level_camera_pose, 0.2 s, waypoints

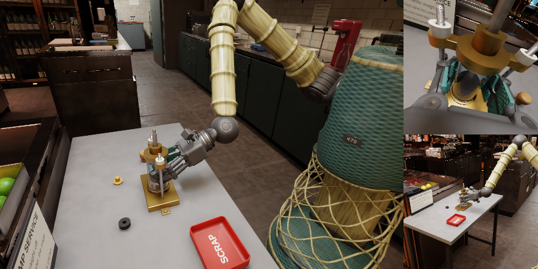R -116 410 524, -84 42 -33, -37 -1 93, 57. Base. Camera 496, 1 48 87, 100 -3 0
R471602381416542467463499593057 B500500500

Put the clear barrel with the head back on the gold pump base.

R471603381416543467463499593047
